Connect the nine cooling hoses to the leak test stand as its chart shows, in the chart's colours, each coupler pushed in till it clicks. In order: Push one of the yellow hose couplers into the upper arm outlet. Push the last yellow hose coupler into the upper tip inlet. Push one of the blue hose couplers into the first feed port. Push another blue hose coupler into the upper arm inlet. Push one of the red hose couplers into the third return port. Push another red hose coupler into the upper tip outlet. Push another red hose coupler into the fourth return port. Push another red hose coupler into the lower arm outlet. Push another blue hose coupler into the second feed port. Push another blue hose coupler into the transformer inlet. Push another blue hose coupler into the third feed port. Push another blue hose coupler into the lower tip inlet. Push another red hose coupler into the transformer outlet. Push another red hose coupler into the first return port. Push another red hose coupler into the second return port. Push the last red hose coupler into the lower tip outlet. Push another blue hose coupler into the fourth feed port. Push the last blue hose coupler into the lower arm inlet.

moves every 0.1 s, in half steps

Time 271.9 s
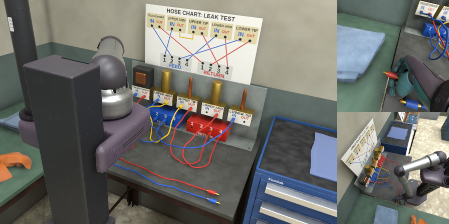C528 R404703536462590523553501585014t518526606i517567608m507543574r490540566l479539560e449583523

hold
Ri501495500
Rt500502500i500495500
Rt500502500i500495500
Rt500499500i501495500
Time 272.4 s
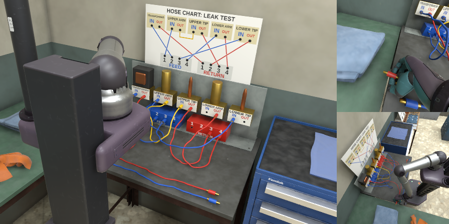C528 R404703536462590523553501585006t518531607i518560608m507543574r490540566l479539560e449583523

Rt500500499i500498499
Rt501508496i502492495m500500498r500500498l500501498
Rt502516492i503487491m500500497r500500497l500500497
Rt502519490i503484489m500500497
Rt502517491m500500497r500500497l501500497
